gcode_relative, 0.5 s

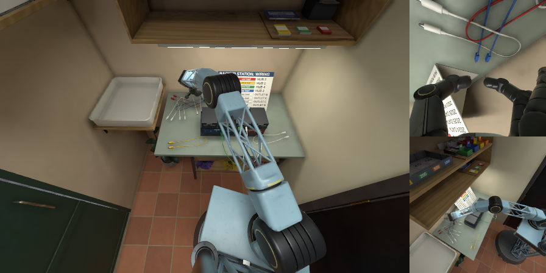R 894 504 104, 52 -22 -83, 62 76 18, 23, tips 0 -24 158, 30 124 157, 0 22 160, -30 119 162. Base. Camera 8 224 896, 53 16 -83, 28 -96 0

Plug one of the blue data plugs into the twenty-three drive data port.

G91 G1 X2.1 Y0.3 Z-38.9 A0.1 B0.3 C-0.5 S23.2
